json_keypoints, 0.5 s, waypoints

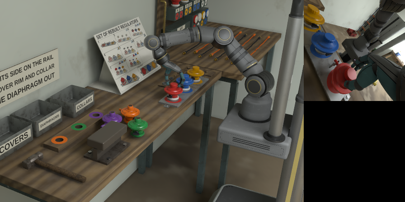R 419 116 88, 0 0 -100, -96 -28 0, 40, tips 12 13 104, 20 66 105, 5 66 105. Base. Camera -254 1806 850, 38 -82 -42, -90 -43 4
{"arm": {"points": [418.4, 115.5, 208.4, 447.5, 123.9, 88.4, 389.7, 107.3, 88.4], "thumb": [12.3, 13.0, 104.4], "index": [20.2, 65.8, 105.4], "middle": [5.3, 65.5, 105.3]}, "base": [0.0, 0.0, 0.000]}

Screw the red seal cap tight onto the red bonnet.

{"arm": {"points": [418.8, 115.2, 207.2, 440.3, 121.4, 87.2, 397.6, 109.2, 87.2], "thumb": [12.4, 21.1, 104.4], "index": [19.7, 59.0, 105.4], "middle": [5.3, 58.6, 104.9]}, "base": [-0.1, 0.0, 0.000]}
